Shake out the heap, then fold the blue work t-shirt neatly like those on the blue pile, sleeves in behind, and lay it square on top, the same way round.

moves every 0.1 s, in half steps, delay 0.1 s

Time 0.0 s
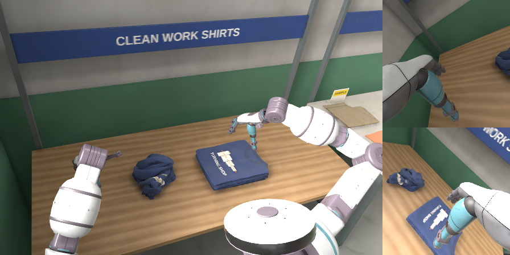C539 R582735529500600500433499574119t521486652i530630654m506630655e707714483 L420750464500600500567500426119t522514652i530370654m506370654e426753346

hold
B500502498
B501506492
B503513484
B504519475
B505525468
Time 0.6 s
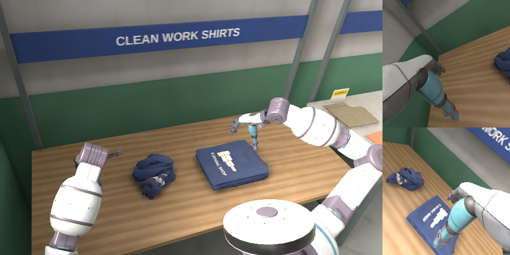C539 R584735528500600500435499576119t521486652i530630654m506630655e708714480 L420749467500600500565500424119t522514652i530370654m506370654e424753349

B507529462
B508533458
B508536455
B508537453
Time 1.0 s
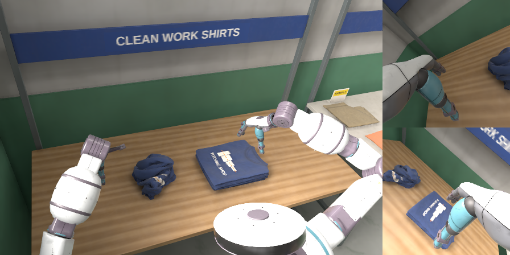C539 R592735523500600501443499582119t521486652i530630654m506630655e710714463 L423749479500600500557500418119t522514652i530370654m506370654e415753361

B508537452
B508535454
B508533458
B507529463
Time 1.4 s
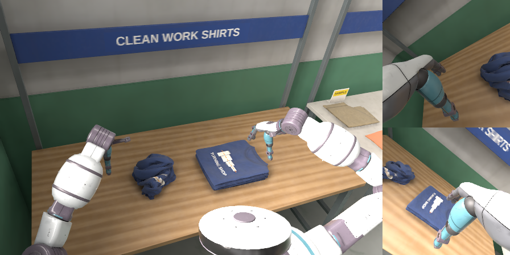C539 R601735515500600501454499589119t521486652i530630654m506630655e711714439 L428750494500600500546500411119t522514652i530370654m506370654e405753379

B506524468
B504519475
B503513483
B501507491
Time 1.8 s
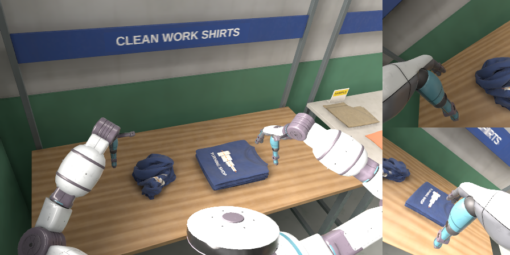C539 R607735509500600501463499593119t521486652i530630654m506630655e710714424 L433750505500600500537500407119t522514652i530370654m506370654e399753392

hold
hold
hold
hold
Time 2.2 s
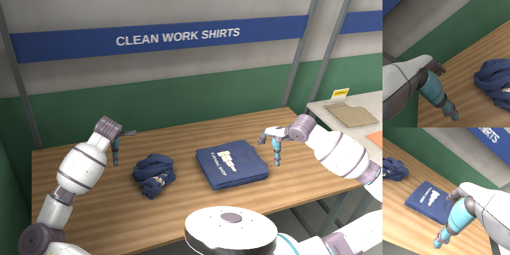C539 R609735508500600501464499593119t521486652i530630654m506630655e709714421 L434750507500600500536500407119t522514652i530370654m506370654e398753394

hold
L506500498500504500500i500501500m500501500
L516502495500510500500t500496501i500504501m500504500
L528504494500516500500t500493501i500507501m500508500
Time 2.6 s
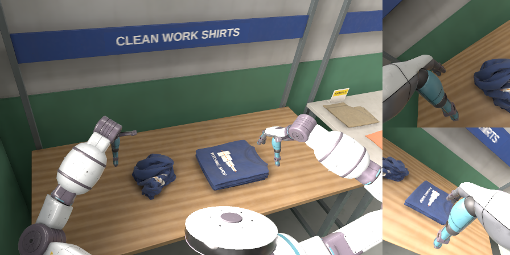C539 R609735508500600501464499593119t521486652i530630654m506630655e709714421 L435750506500600500535500406119t522514652i530371654m506370654e398753394

L533506491500520500500t500490501i500509501m500510500
L535510491500522500500t500490500i500510500m500511500
L535514491500524500500t500489500i500510500m500511500
L535518491500524498500t499489500i500510500m500511500
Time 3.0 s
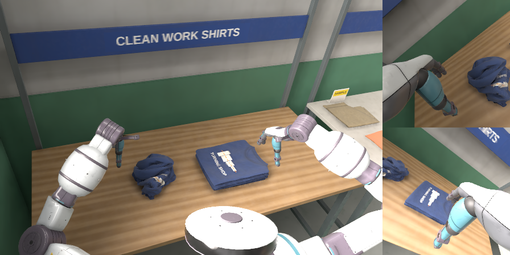C539 R609735508500600501464499593119t521486652i530630654m506630655e709714421 L441751505500600500522500403102t522503653i530382655m506381654e398755394

L535520491500524498500t500489500i500510500m500511500
L534524493500522500500t500489500i500511500m500511500
L534524495500522500500t500499500i500499500m499500500
L536528493500522498500t500492500i500503500m500502500
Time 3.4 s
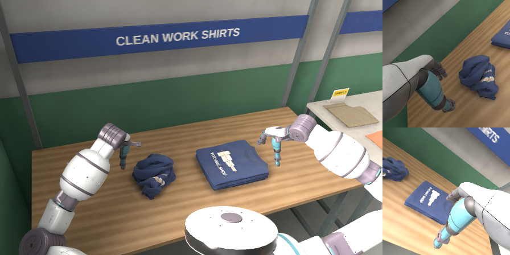C539 R609735508500600501464499593119t521486652i530630654m506630655e709714421 L448755503500600500506500400075t522490653i530395655m506395654e398759393

L534530493500524498500t499500500i500501500m500502500
L532532493500524500500t500496500m500505500
L532532495500522500500t500498500i500504500m500504500
L534534497500522498500t501490499i500506499e502516498
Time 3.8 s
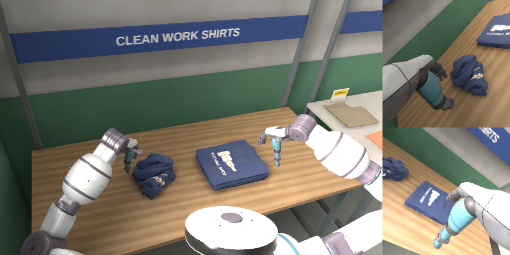C539 R609735508500600501464499593119t521486652i530630654m506630655e709714421 L455761502500600500489500401069t521486653i530396655m506397655e398763393

L534534497500522498500t501500500i500501500
L532536495500522500500t500499500i500501500m500501500
L530538496500522500500t499503500
L530542498500520500500
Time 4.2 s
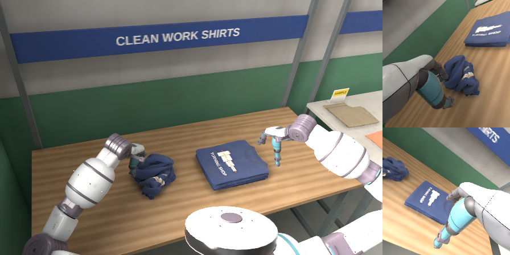C539 R609735508500600501464499593119t521486652i530630654m506630655e709714421 L462768501500600500473500404063t522483653i530400655m506400655e399767392

L532546499500518498500t500501500
L532552499500516498500
L530558500500514500500
L526556500500512500500
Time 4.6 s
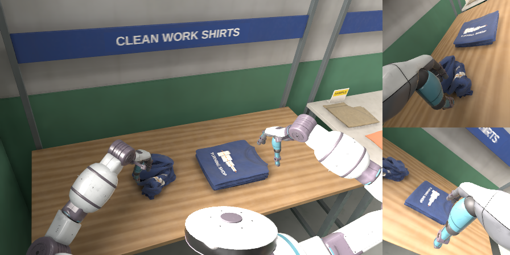C539 R609735508500600501464499593119t521486652i530630654m506630655e709714421 L468777501500600500461500408063t521484653i530400655m506400655e400772392

L522550500500510500500
L514538499500508500500
L510528499
L506514500500502500500
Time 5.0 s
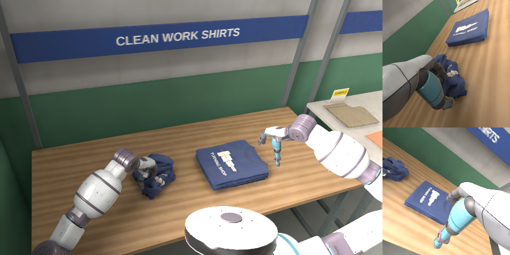C539 R609735508500600501464499593119t521486652i530630654m506630655e709714421 L473788500500600500454500411063t521484653i530400655m506400655e402778392

hold
hold
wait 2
L500516500t500496500i500504500m500504500e498500494
L500532502t500495500i500505500m500505500
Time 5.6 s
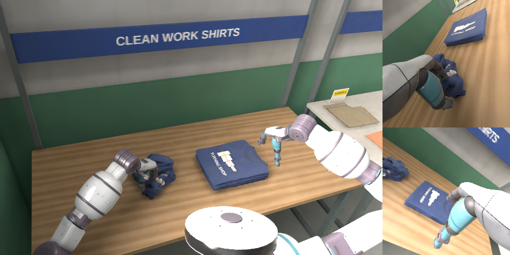C539 R609735508500600501464499593119t521486652i530630654m506630655e709714421 L474789500500600500453500412063t521484653i530400655m506400655e402779391

L500540502t500495500i500505500m500505500
L500538502t500496500i500505500m500505500
L500538500t500496500i500505500m500505500
L500538500
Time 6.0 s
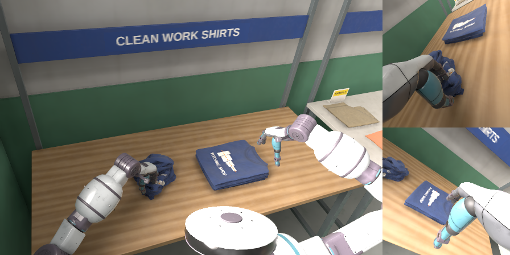C539 R609735508500600501464499593119t521486652i530630654m506630655e709714421 L474796501500600500453500412052t522479653i530406655m506406655e402781390

L500534500t500501500i500501500m500501500
L500526502t500495499i500504499m500502499
L500514502t499500500i500501500m500501500
Lt500499500i500501500
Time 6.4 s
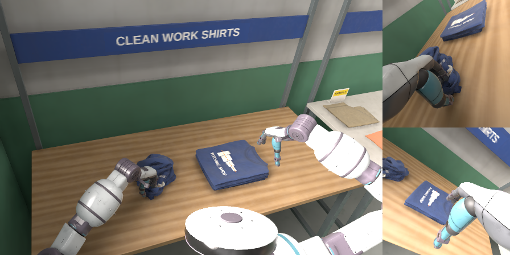C539 R609735508500600501464499593119t521486652i530630654m506630655e709714421 L474803501500600500453500412046t522476653i530410655m506410654e403784388

Lt500494499i500505499m500502500
Lt500499500i500499500m500499500
hold
Lm500498501
